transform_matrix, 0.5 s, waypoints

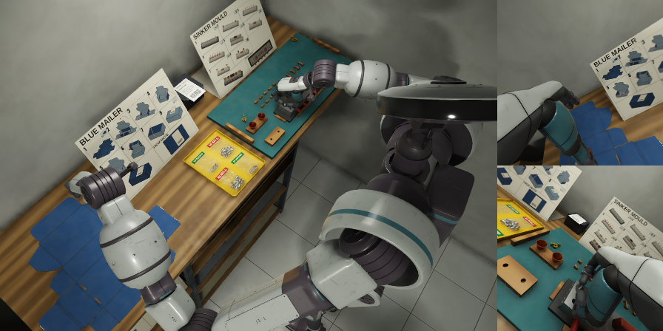R 506 -421 65, 4 0 -100, 100 5 4, 5, tips 24 40 133, 27 74 135, 9 56 79. L 728 371 264, 0 0 -100, -100 0 0, 119, tips 21 13 152, 30 -130 154, 6 -130 154. Base. Camera 91 633 1342, 26 -47 -84, -86 -52 3
right matrix: -0.054 0.998 0.041 0.506 0.999 0.054 -0.003 -0.421 -0.005 0.041 -0.999 0.065; gripper: 0.005; thumb: 0.024 0.040 0.133; index: 0.027 0.074 0.135; middle: 0.009 0.056 0.079
left matrix: 0.000 -1.000 0.000 0.728 -1.000 0.000 0.000 0.371 0.000 0.000 -1.000 0.264; gripper: 0.119; thumb: 0.021 0.013 0.152; index: 0.030 -0.130 0.154; middle: 0.006 -0.130 0.154
base: 0.000 0.000 0.000

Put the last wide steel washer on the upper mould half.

right matrix: -0.053 0.998 0.046 0.506 0.999 0.054 -0.004 -0.421 -0.006 0.045 -0.999 0.071; gripper: 0.011; thumb: 0.024 0.035 0.133; index: 0.026 0.079 0.135
left matrix: 0.000 -1.000 0.000 0.728 -1.000 0.000 -0.001 0.371 0.001 0.000 -1.000 0.264
